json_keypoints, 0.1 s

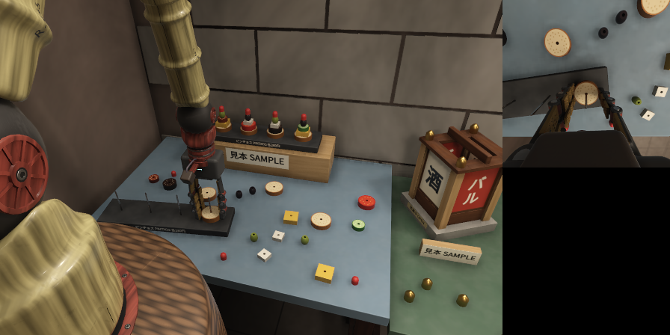R 538 106 47, 0 0 -100, 10 -99 0, 49. Base. Camera -76 -282 685, 75 32 -58, 36 -93 -5
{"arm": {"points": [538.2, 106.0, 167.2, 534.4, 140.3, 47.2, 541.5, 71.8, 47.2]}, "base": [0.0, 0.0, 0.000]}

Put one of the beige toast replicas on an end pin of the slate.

{"arm": {"points": [537.2, 107.0, 162.5, 533.5, 149.1, 42.5, 542.2, 64.5, 42.6]}, "base": [0.2, 0.0, 0.000]}
